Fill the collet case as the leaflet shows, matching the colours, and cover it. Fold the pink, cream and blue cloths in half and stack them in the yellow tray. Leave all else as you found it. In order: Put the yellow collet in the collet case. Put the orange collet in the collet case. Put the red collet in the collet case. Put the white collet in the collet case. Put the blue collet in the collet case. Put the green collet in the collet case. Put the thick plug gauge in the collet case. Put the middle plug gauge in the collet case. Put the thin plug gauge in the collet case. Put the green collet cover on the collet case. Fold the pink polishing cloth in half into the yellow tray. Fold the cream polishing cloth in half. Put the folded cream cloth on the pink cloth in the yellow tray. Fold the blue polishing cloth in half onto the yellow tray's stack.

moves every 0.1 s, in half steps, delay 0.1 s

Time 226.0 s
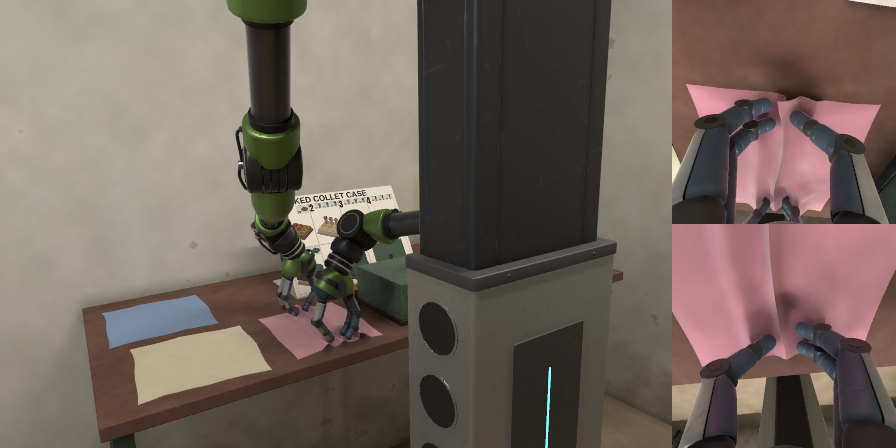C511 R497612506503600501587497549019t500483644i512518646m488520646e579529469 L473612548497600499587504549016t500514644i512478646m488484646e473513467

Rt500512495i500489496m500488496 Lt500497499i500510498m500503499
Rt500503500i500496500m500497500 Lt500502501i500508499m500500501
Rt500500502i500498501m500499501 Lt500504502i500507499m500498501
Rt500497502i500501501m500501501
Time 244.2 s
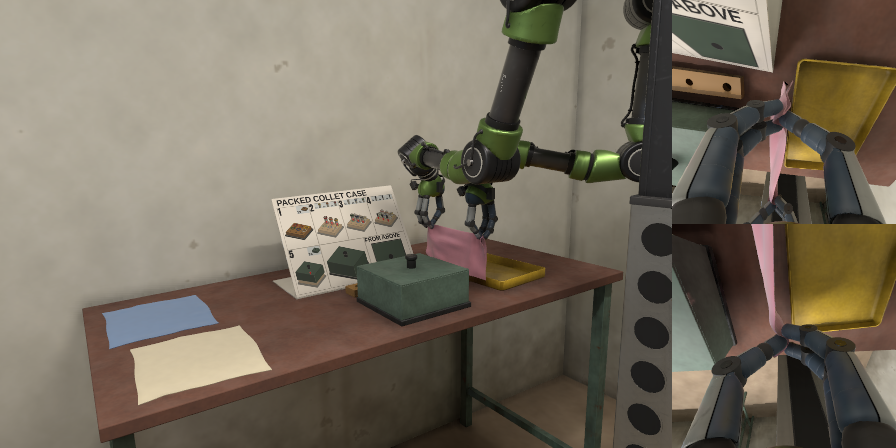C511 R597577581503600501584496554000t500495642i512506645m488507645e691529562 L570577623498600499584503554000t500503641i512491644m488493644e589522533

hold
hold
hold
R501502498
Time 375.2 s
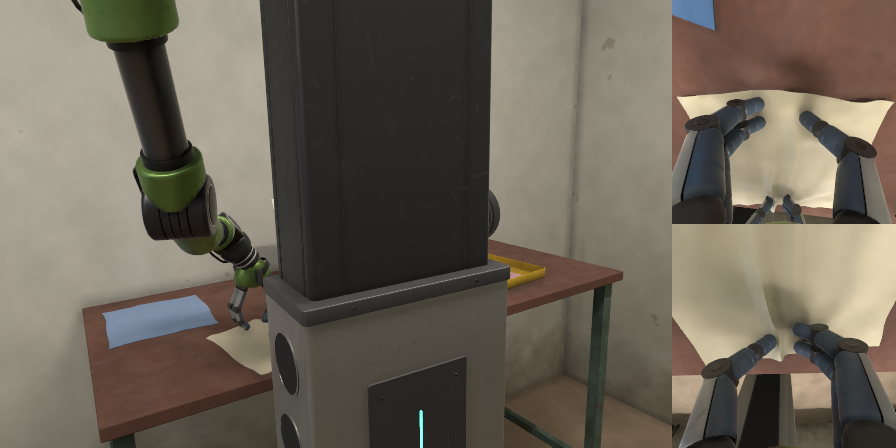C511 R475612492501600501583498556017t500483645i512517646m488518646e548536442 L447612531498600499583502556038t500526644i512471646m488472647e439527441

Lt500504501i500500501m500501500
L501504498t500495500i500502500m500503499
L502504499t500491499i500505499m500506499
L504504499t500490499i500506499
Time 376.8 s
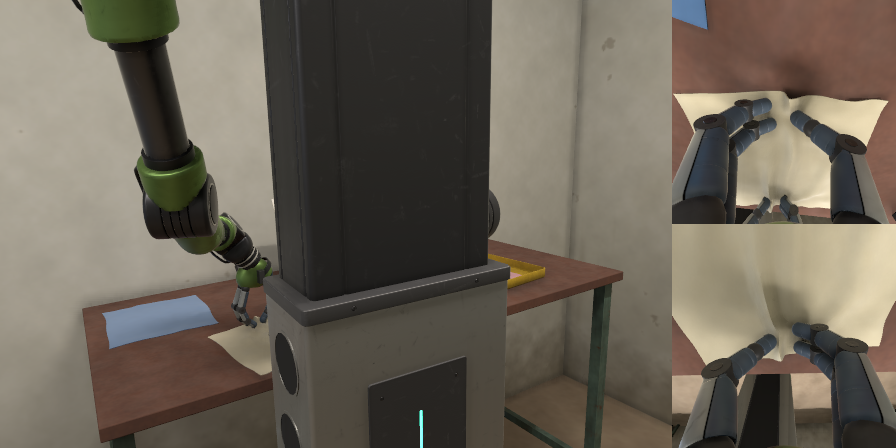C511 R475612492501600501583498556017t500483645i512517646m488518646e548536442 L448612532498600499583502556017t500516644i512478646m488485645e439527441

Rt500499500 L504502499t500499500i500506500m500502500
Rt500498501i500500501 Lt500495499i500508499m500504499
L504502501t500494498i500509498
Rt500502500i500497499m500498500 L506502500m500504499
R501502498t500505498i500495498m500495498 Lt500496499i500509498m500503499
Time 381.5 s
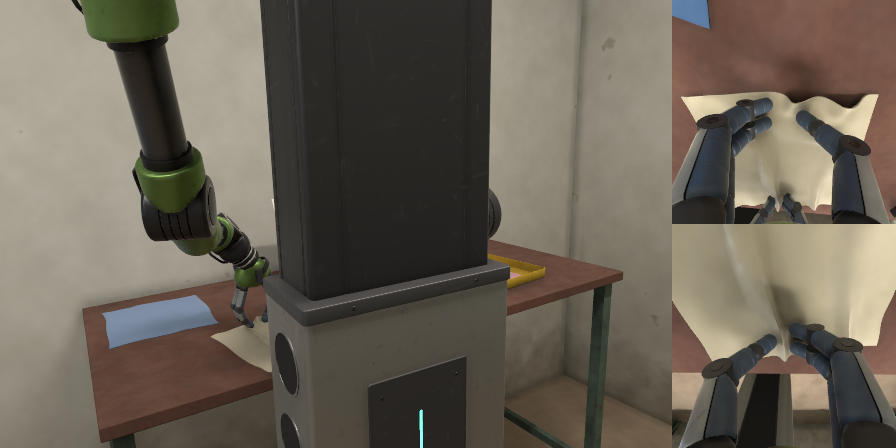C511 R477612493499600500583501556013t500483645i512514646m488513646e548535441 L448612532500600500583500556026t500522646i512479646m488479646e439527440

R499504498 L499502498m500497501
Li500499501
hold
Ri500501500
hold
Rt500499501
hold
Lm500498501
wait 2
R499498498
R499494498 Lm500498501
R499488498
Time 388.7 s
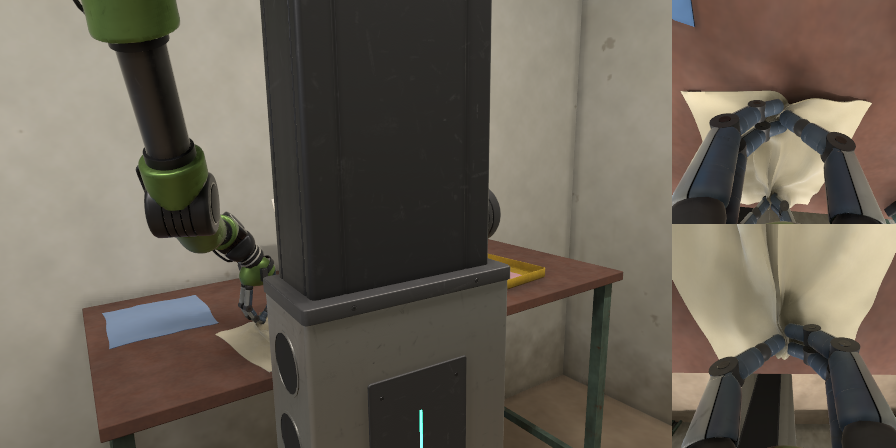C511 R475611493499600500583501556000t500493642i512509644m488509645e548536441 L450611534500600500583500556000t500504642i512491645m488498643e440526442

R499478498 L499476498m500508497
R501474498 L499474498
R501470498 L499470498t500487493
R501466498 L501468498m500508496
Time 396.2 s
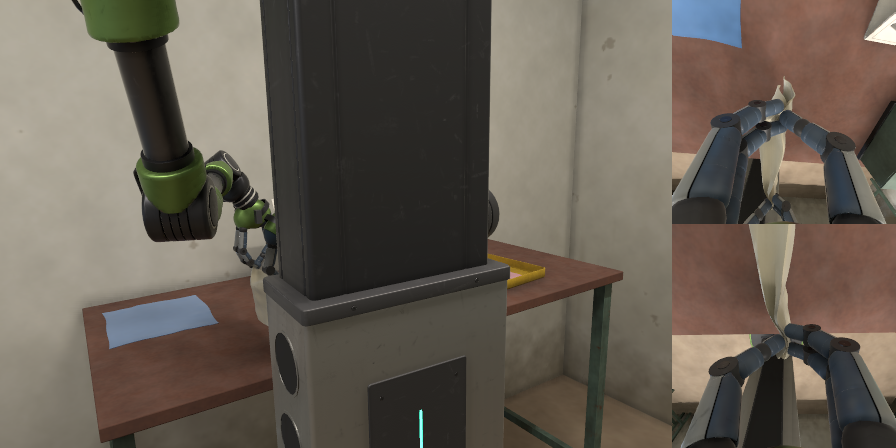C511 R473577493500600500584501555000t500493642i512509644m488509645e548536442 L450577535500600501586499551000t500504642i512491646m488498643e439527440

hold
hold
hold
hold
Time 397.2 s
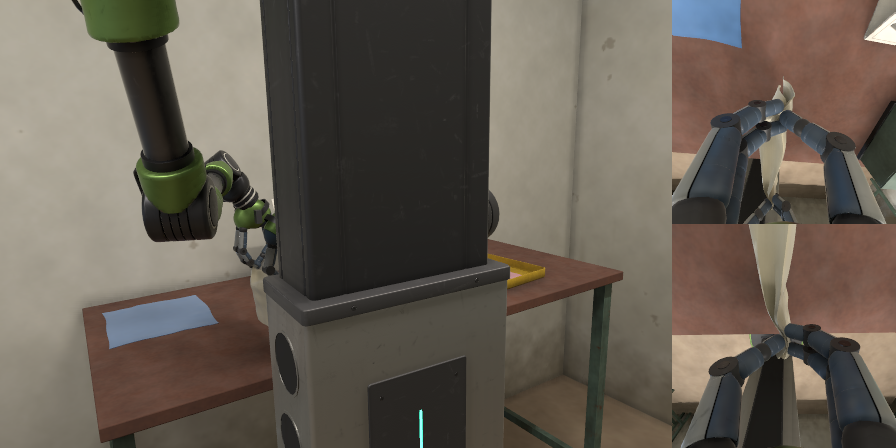C511 R473577493500600500584501555000t500493642i512509644m488509645e548536442 L450577535500600501586499551000t500504642i512491646m488498643e439527440

hold
hold
hold
hold
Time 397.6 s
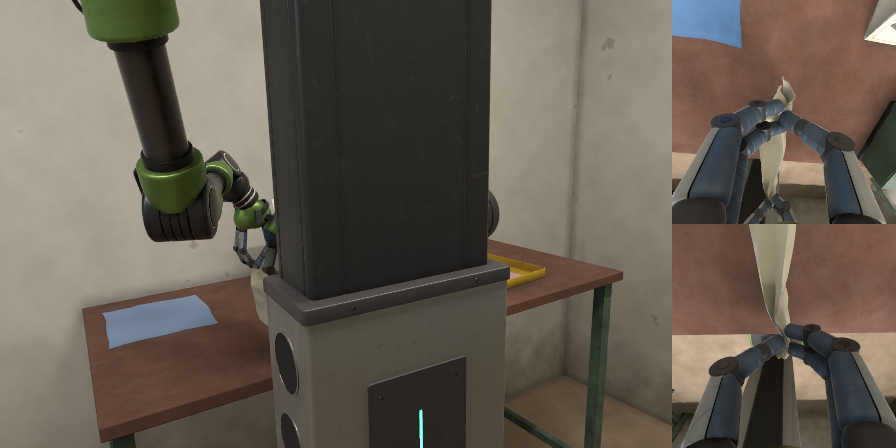C511 R473577493500600500584501555000t500493642i512509644m488509645e548536442 L450577535500600501586499551000t500504642i512491646m488498643e439527440

hold
hold
hold
hold
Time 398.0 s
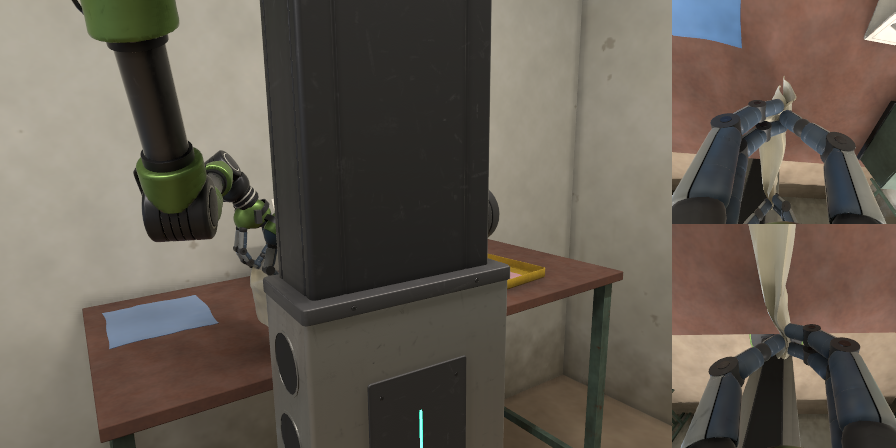C511 R473577493500600500584501555000t500493642i512509644m488509645e548536442 L450577535500600501586499551000t500504642i512491646m488498643e439527440

hold
hold
hold
hold
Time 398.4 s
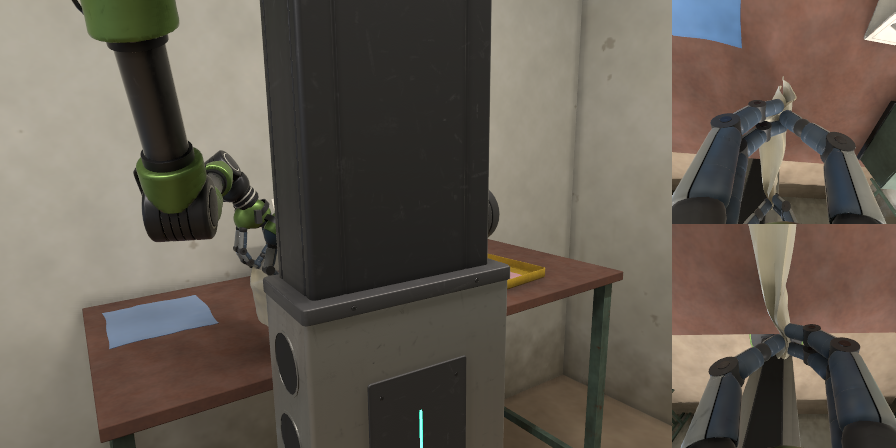C511 R473577493500600500584501555000t500493642i512509644m488509645e548536442 L450577535500600501586499551000t500504642i512491646m488498643e439527440

hold
hold
hold
hold
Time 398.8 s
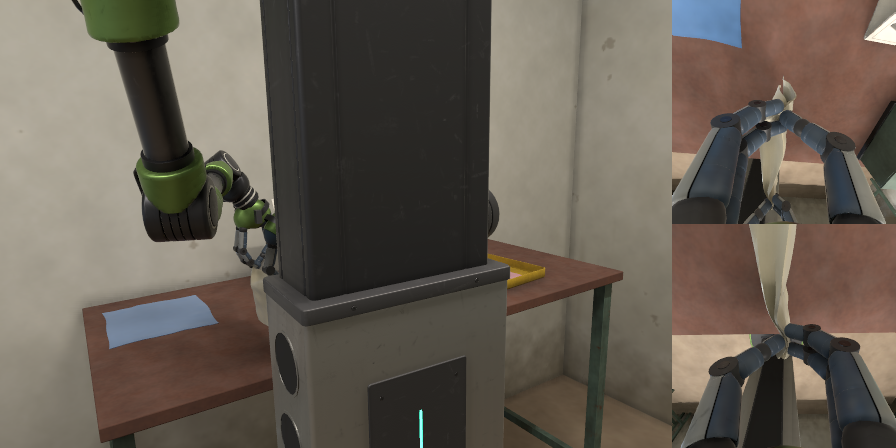C511 R473577493500600500584501555000t500493642i512509644m488509645e548536442 L450577535500600501586499551000t500504642i512491646m488498643e439527440

hold
hold
hold
hold
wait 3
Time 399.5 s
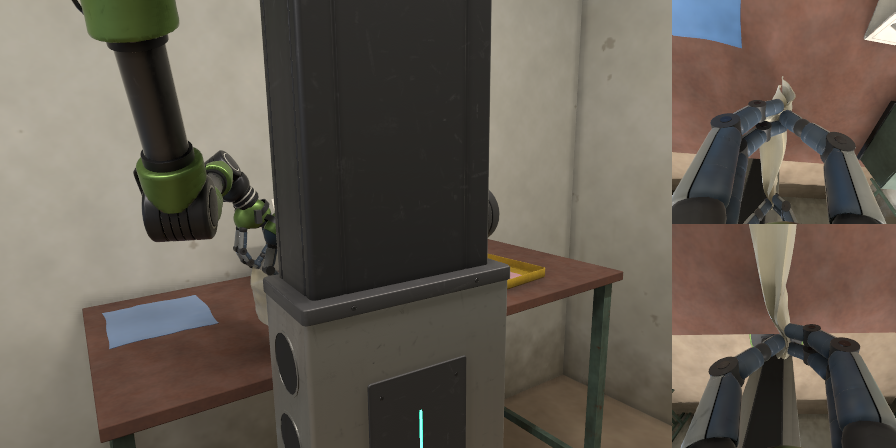C511 R473577493500600500584501555000t500493642i512509644m488509645e548536442 L450577535500600501586499551000t500504642i512491646m488498643e439527440

hold
hold
hold
hold
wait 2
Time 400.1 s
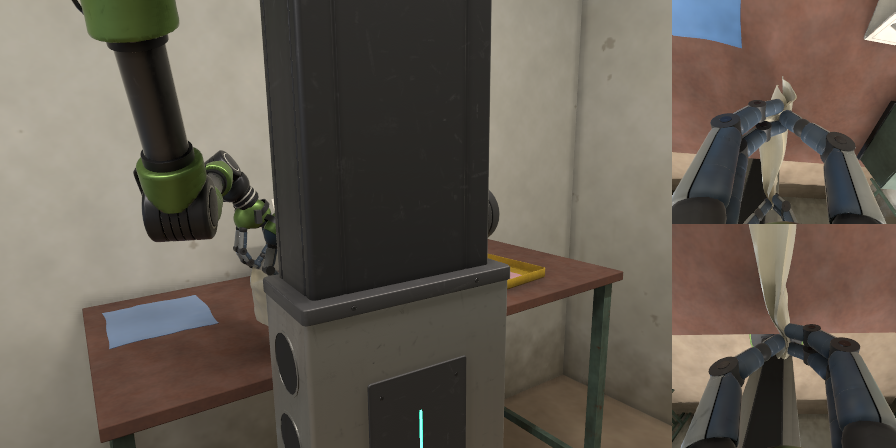C511 R473577493500600500584501555000t500493642i512509644m488509645e548536442 L450577535500600501586499551000t500504642i512491646m488498643e439527440

hold
hold
hold
hold
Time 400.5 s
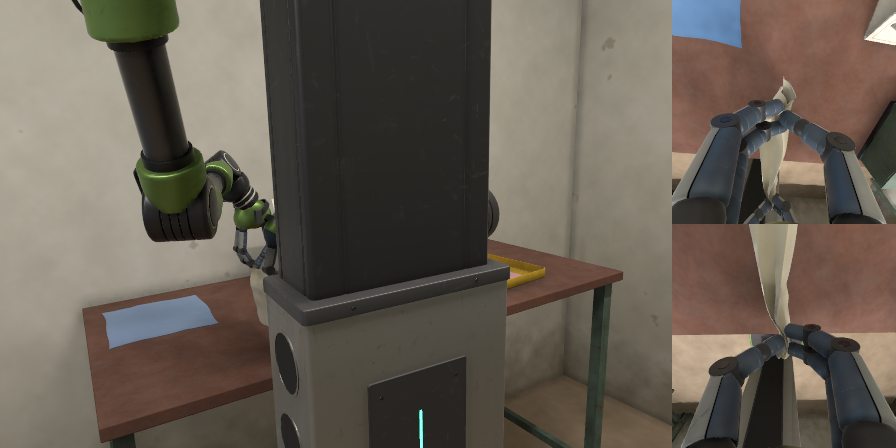C511 R473577493500600500584501555000t500493642i512509644m488509645e548536442 L450577535500600501586499551000t500504642i512491646m488498643e439527440

hold
hold
hold
hold
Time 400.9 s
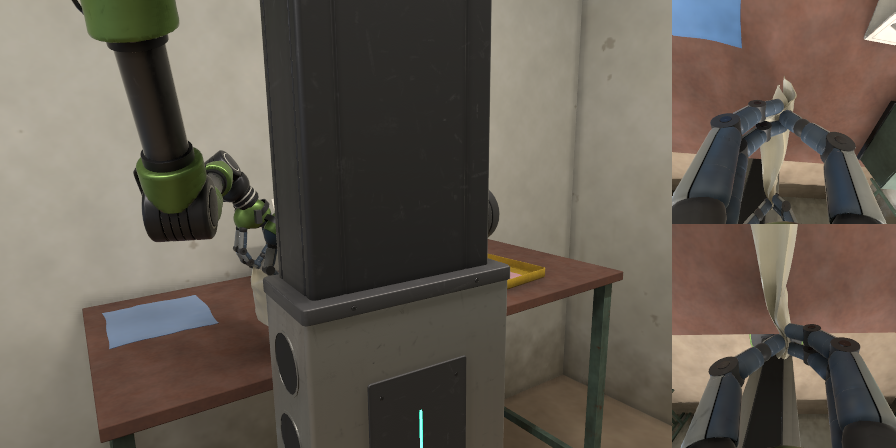C511 R473577493500600500584501555000t500493642i512509644m488509645e548536442 L450577535500600501586499551000t500504642i512491646m488498643e439527440

hold
hold
hold
hold
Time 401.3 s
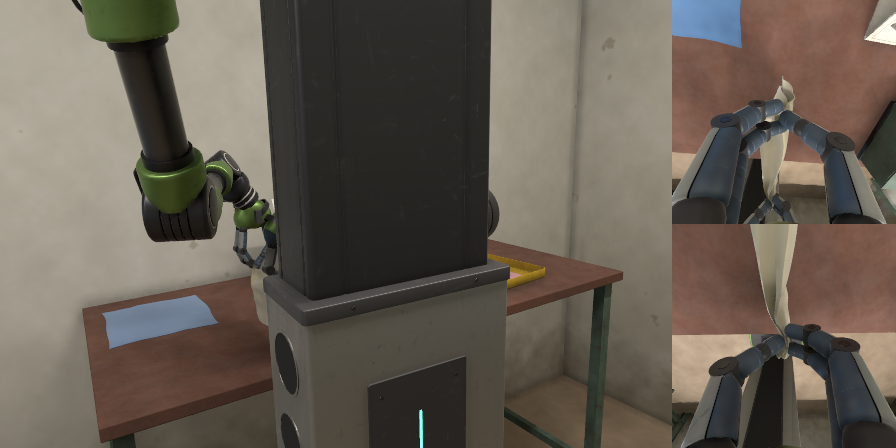C511 R473577493500600500584501555000t500493642i512509644m488509645e548536442 L450577535500600501586499551000t500504642i512491646m488498643e439527440

hold
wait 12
R499502496502500499500 L499504496
R496508495 L496512495
R491518492 L490520493
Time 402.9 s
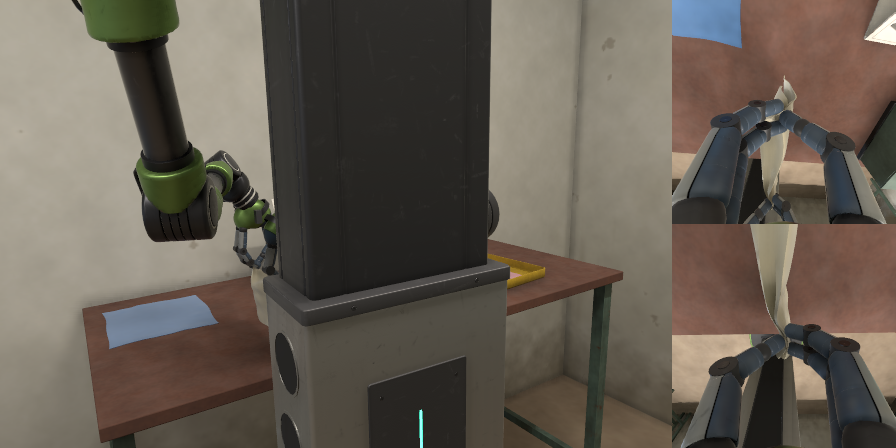C511 R473577493500600500584501555000t500493642i512509644m488509645e548536442 L450577535500600501586499551000t500504642i512491646m488498643e439527440

R486526489500502500500 L485526490
R480530487 L479532485
R472534483500502500500 L472534481
R465532479 L464534477
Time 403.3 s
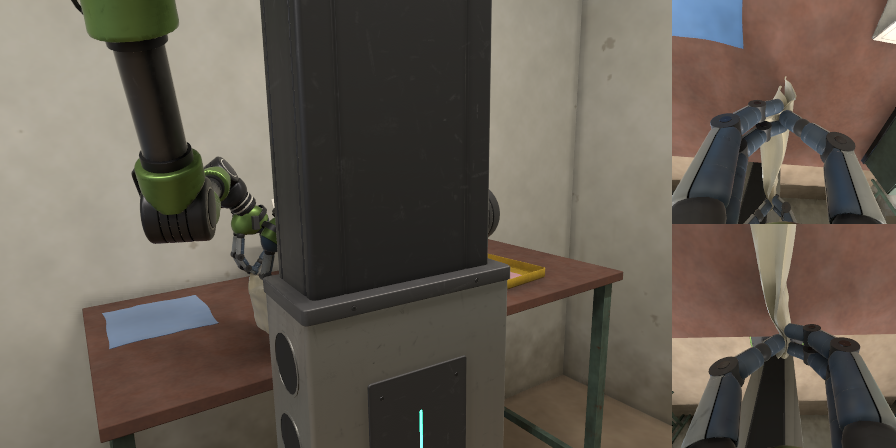C511 R471581492500600500584500555000t500493642i512509644m488509645e548536442 L448581534500600501586500551000t500504642i512491646m488498643e439528439

R459532475501504502500 L459532475500502500500
R454530472 L454530472
R452528470501504502500 L452528470
R451530469 L451530469
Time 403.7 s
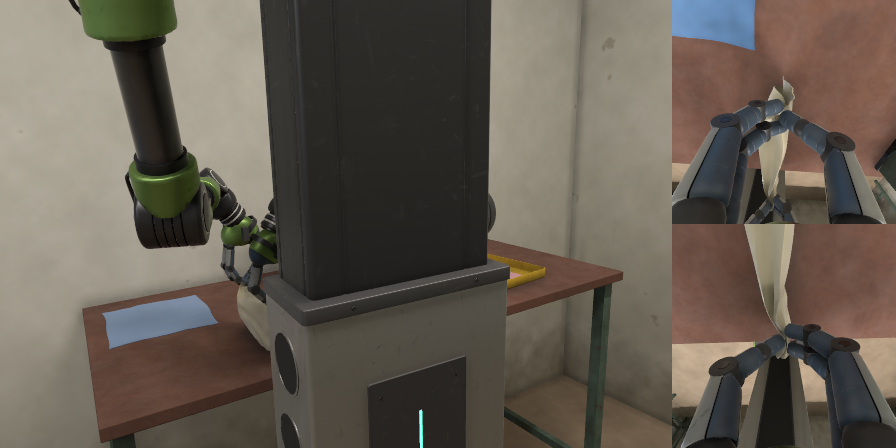C511 R465586489500600500585500553000t500493642i512509644m488509645e547536444 L442586531500600501587499550000t500504642i512491646m488498643e437529436

R449530469500502500500 L449532469
R449534469500502500500 L449534469
R449538469500504500500 L449538469
R452542470 L449542469
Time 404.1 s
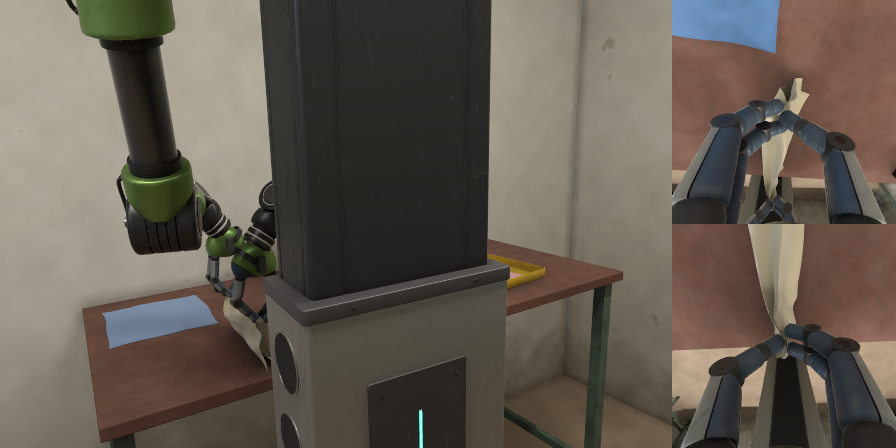C511 R456592484500600500585500552000t500493642i512509644m488509645e545536447 L433592526500600501587499550000t500504642i512491646m488498643e435530432

R452546470 L452544470
R454548472501502502500 L452546472
R454548472501502502500 L455546474
R457544475 L459546475
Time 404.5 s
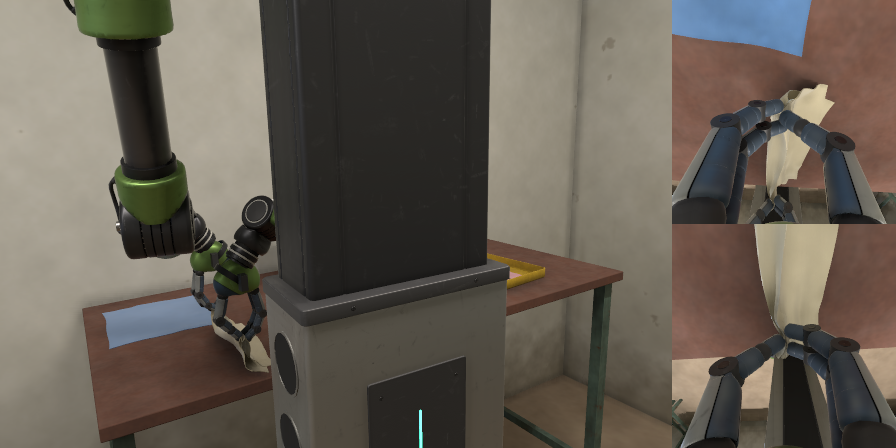C511 R448599479500600500586500551000t500493642i512509644m488509645e540536449 L425599522500600500587499550000t500504642i512491646m488498643e433531430

R462540476 L462542476
R467536479 L467536479
R471530479 L469530480
R477524484 L477524484
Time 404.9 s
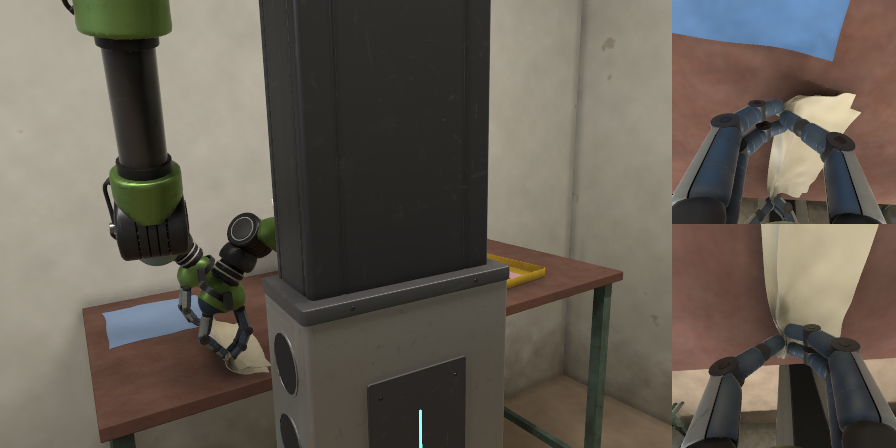C511 R442606476500600500587500550000t500493642i512509644m488509645e536536451 L418606518501600500587499550000t500504642i512491646m488498643e431531429

R484518488 L482518489
R490512493 L490512493
R494506493 L494506495
R497502497
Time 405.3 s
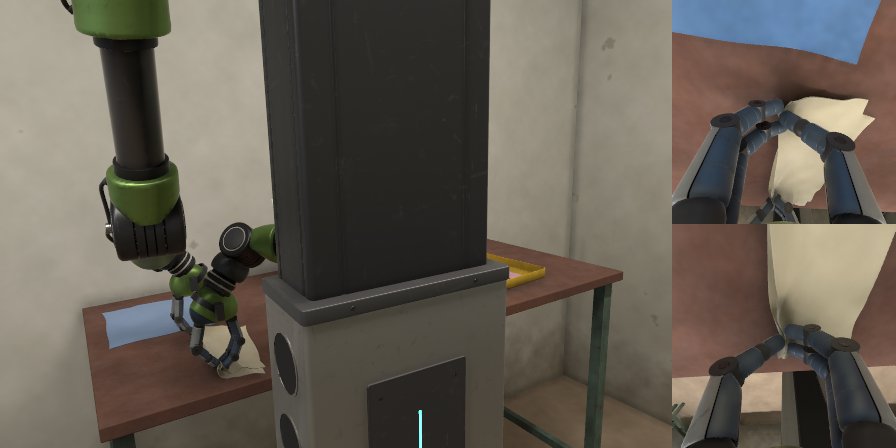C511 R438610474500600500587500550000t500493642i512509644m488509645e533536452 L415610516500600500587499550000t500504642i512491646m488498643e430531429

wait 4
R504500499
hold
hold
L501498498500502500500
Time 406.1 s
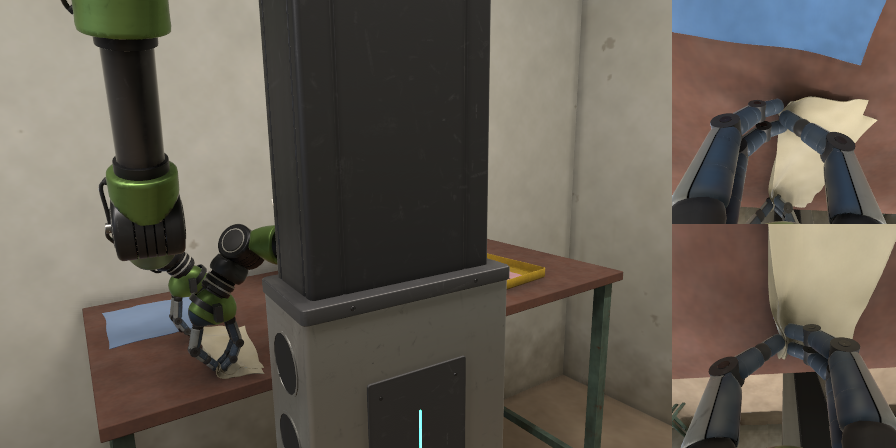C511 R438610474500600500587500550000t500493642i512509644m488509645e532536452 L415610516500600500587500550000t500504642i512491646m488498643e430531429

hold
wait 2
R501498498t500511495i500490496m500490496 Lt500489495i500514494m500506497
R499496498t500502499i500497499m500497499 L499496498t500498499i500506497m500499500
R499494496t500491502i500507501m500507501 L499494496t500512503i500494500m500487503
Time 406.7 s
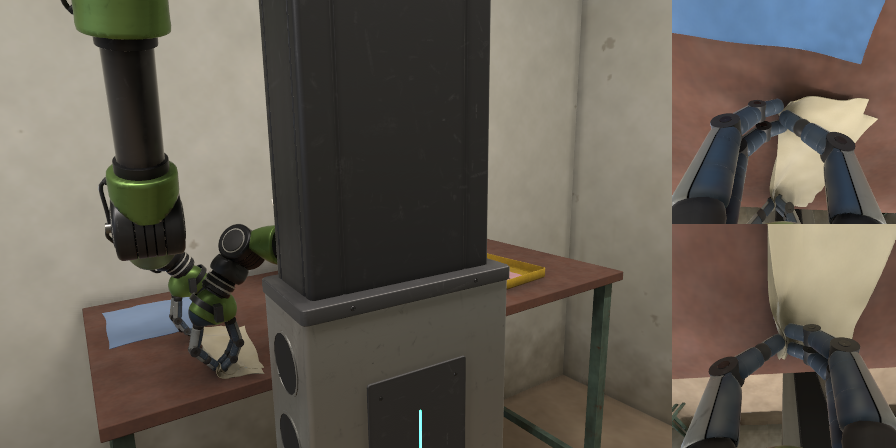C511 R438610474500600500587500550000t500493642i512509644m488509645e533536452 L415610516500600500587499549000t500504642i512491646m488498643e430531429

R497494497t500489503i500508502m500508502 L497494497t500511504i500495501m500489503
R494492495t500482503i500515502m500515502 L494492495t500520503i500486501m500482502
R492490494t500492502i500507501m500507501 L492490494t500508502i500495501m500493501
R489486491t500492501i500508501m500508501 L489486491t500511500i500490500m500489500
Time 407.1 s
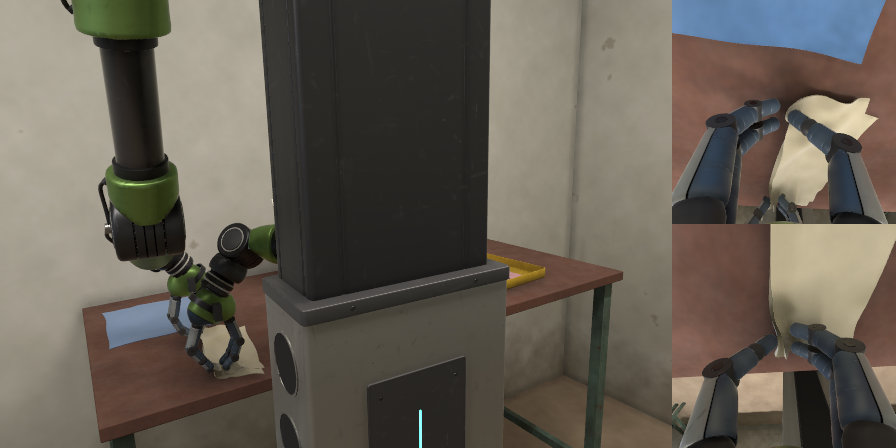C511 R438609473500600500587500550018t500482645i512517646m488517646e532536452 L414609515500600500587499549012t500515645i512485646m488486646e430531429

R487482491i500504500m500504500 L488482489t500506500
R486476489t500497500m500504500 L488476489i500494500m500494500
R489470491 L489470491
R497466497 L497466497
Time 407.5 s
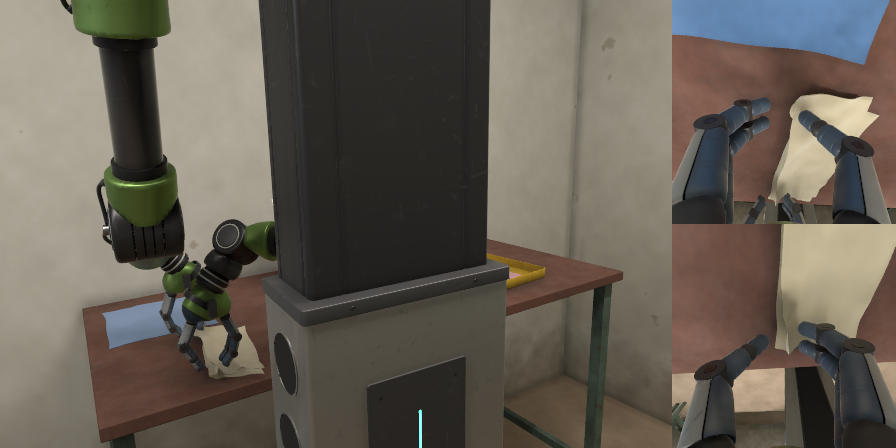C511 R435607472500600500587500550033t500474646i512524647m488524647e531536452 L412607514500600501587499549032t500526645i512476647m488476646e430531428

R509464503 L509464503
R529466514 L529466514
R547470526 L549470525
R566478535 L567478537
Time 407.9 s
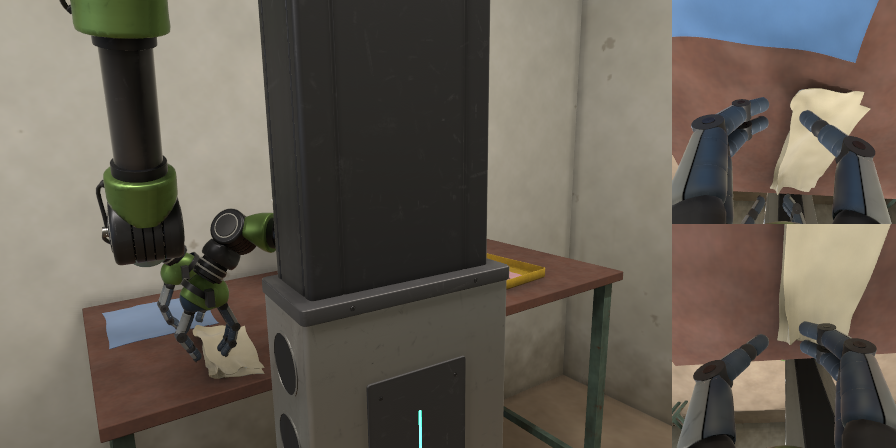C511 R436601472500600501587500550034t500474646i512525647m488525647e532536452 L412602514500600500587499549034t500526645i512475647m488475646e430532427

R577486542 L577484542
R576496540 L577494542
R567500537 L566500535
R544502522 L544502522
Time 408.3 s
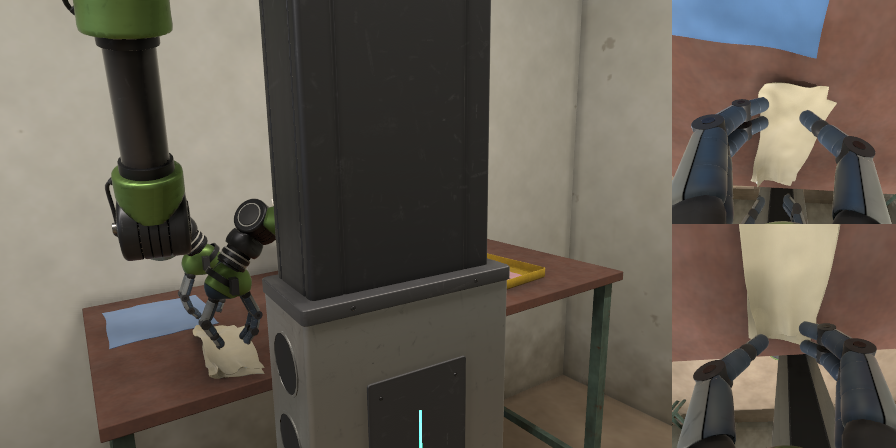C511 R447599479499600500587501550034t500474646i512525647m488525647e540536449 L423599521500600500587500549034t500526645i512475647m488475646e433531430

R524500512 L524500512
hold
hold
hold
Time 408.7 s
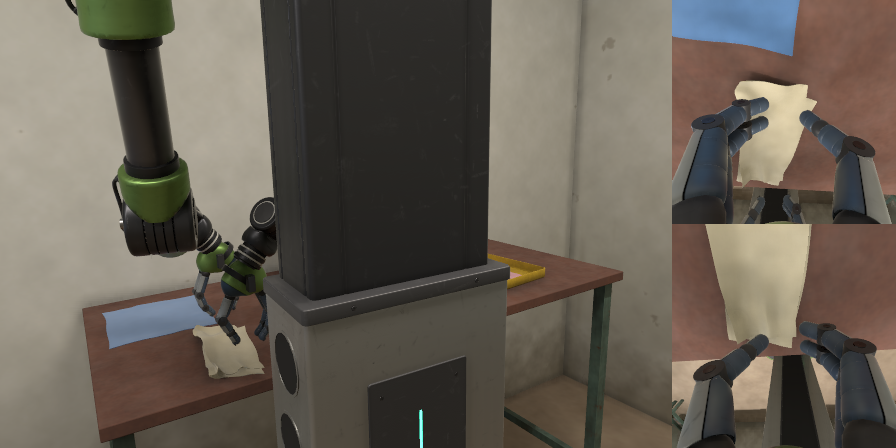C511 R452599482499600500587500550034t500474646i512525647m488525647e543536448 L429599524500600500587500549034t500526645i512475647m488475646e434530432

R497508497499502498500 L501508498
R492520494501504498500 L503518497
R487534491501506498500 L503530497501502502500
R482542489501506498500 L503538497502504501500
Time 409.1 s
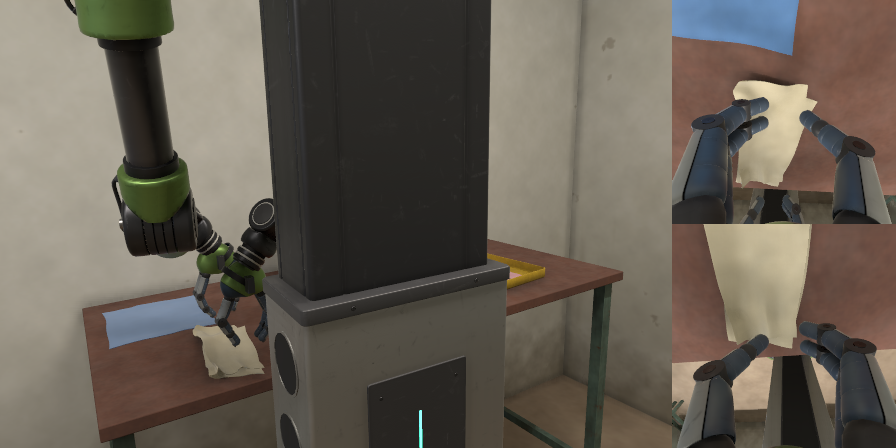C511 R452600481500600500587500549034t500474646i512525647m488525647e542536448 L429600524500600500587500549034t500526645i512475647m488475646e434530432

R483538491 L503536497
R485530492501504498500 L503530497502504501500
R492526494 L503526497
R496524495500502500500 L503524497
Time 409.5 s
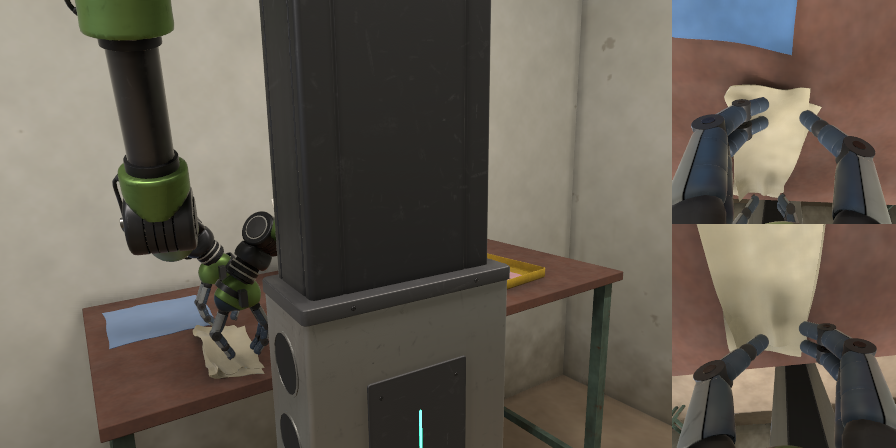C511 R449606480502600501588498547034t500474646i512525647m488525647e540536449 L430606524500600501588500548034t500526645i512475647m488475646e434530433

R501522498 L502522499
R501518498 L502518499
hold
hold
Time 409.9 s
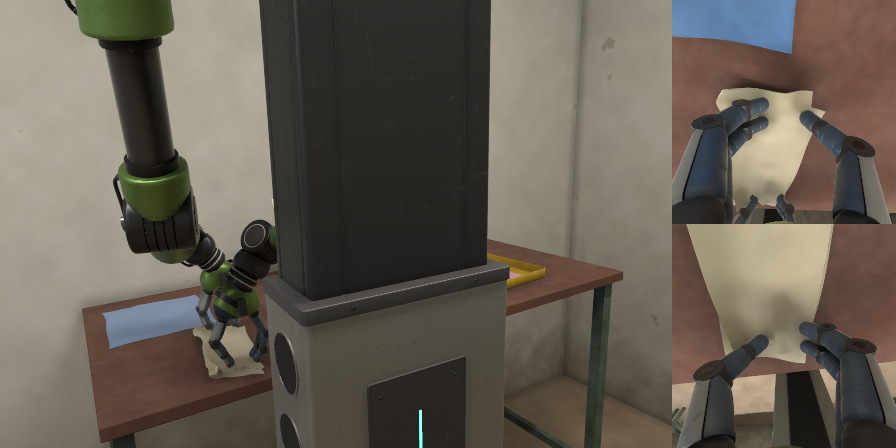C511 R449610480502600501589498546034t500474646i512525647m488525647e539536450 L430610524499600501588500547034t500526645i512475647m488475646e434530434

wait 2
R500500500
R500502500 L499500498
R500504500 L499502498
hold
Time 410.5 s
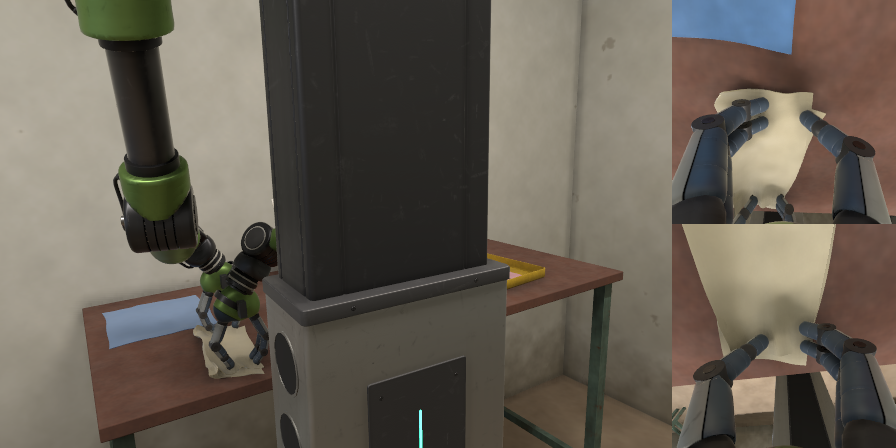C511 R449611480502600501589498546034t500474646i512525647m488525647e539536450 L430611524499600501588500547034t500526645i512475647m488475646e434529434

R499504498
L501500498
R502504499t500499500 L501502498
hold
R502502499m500499500
hold
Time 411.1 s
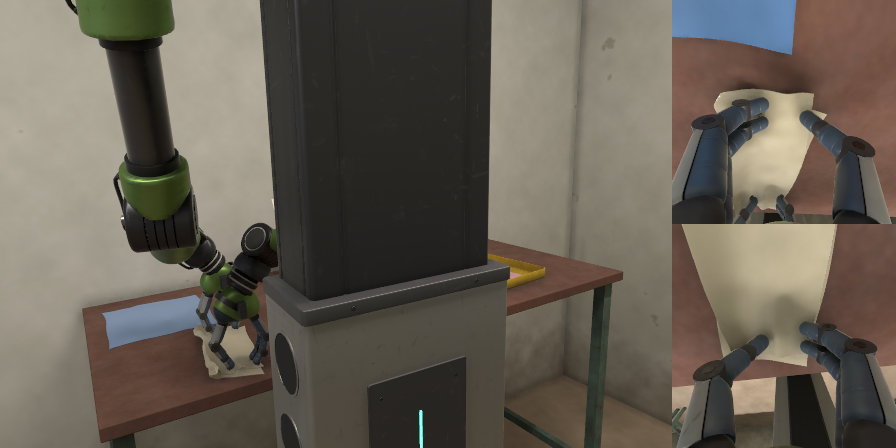C511 R449611480502600501589498546034t500474645i512525646m488525647e539536450 L430611524499600502588500547034t500526645i512475646m488475646e434529434

L501502498i500499500
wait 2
Rt500498501 Lm500499500
R502504499 Lm500499501
L499502498498500501500
hold
Rt500502500i500499500m500498500 L501502498499500502500t500498500i500501500m500501500
R502502501t500505498i500496499m500496499 L504502499t500494499i500503500m500504499
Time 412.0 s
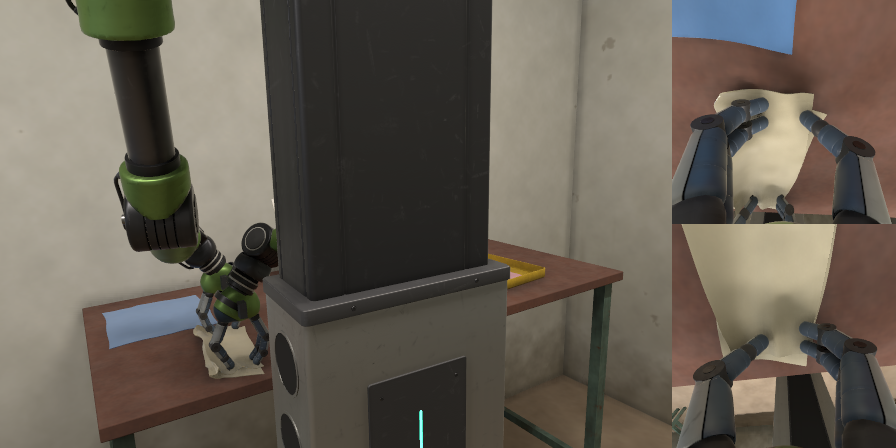C511 R449611480501600501589498546034t500474646i512525646m488525647e539536450 L430611524499600501588501547034t500526645i512475646m488476647e434529435

R504502501t500509497i500494498m500493498 Lt500491498i500506499m500506499
R504502501t500509497i500493498m500493498 L504502501t500491497i500507498m500507498
R506502500t500506499i500495499 L506502500t500493498i500507499m500506499
R506502500i500496500m500496500 L507500502t500495499i500505499m500505499
